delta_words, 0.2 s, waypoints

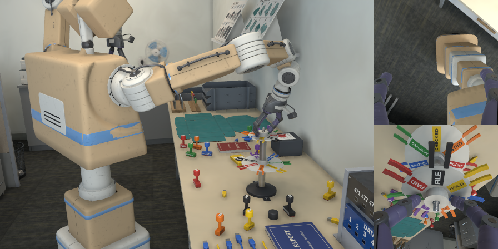R 260 401 1200, -23 91 35, -84 0 -54, 43, tips 0 -30 146, 0 30 146. L -292 222 1496, 0 100 0, 66 0 -75, 126, tips 0 75 146, 0 -74 147. Base. Camera 635, -1 29 96, 100 3 0

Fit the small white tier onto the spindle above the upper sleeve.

R right 2 up 7 near 3 open 6t500498501i500504501 L right 0 B500500500
